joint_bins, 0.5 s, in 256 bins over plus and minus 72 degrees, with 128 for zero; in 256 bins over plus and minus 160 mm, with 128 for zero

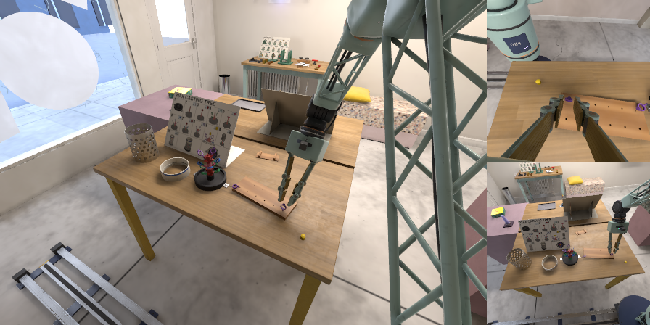R joints 3 38 106 18 62 -158, 639 60 70, -40 30 -87, 60 80 0, 27. Torso joints 56. Base. Camera 67 212 651, 80 1 -59, 2 -100 0

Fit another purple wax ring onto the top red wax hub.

127 129 131 129 124 127 39 128 128 128 128
